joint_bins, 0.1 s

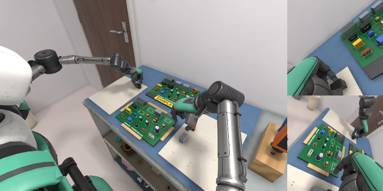R joints 98 67 -73 94 119 -79 -57, 530 -260 112, 1 1 -100, 13 99 1, 22, tips 15 21 124, 15 73 125, 6 43 74, -10 40 66, -22 39 60. L joints 110 37 -98 89 61 -64 62, 666 121 45, -1 0 -100, -100 -1 1, 3, tips 15 -34 124, 16 -61 125, 6 -44 67, -9 -40 59, -21 -40 54. Torso joints 135. Base. Camera 216 -425 551, 51 57 -64, 69 -72 -10

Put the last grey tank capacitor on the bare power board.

124 128 128 127 127 129 122 60 128 128 128 128 128 128 128 128 128 128 128 128 128 128 128 128 128 128 128 128 128 128 0 128 128 128 128 128 128 128 128 128 128 128 128 128 128 128 128 128 128 128
